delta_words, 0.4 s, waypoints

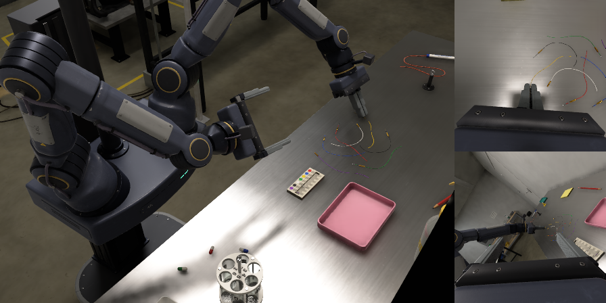R 68 636 803, 77 15 63, 35 72 -60, 110. L 344 840 1066, 39 82 -42, -73 0 -68, 2. Camera 856, -3 67 74, 100 5 0

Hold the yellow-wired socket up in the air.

R right 13 down 5 away 10 tipaway 3 cw 1 tipleft 2 L left 1 up 13 near 1 tipnear 1 ccw 1 tipleft 1 close 2
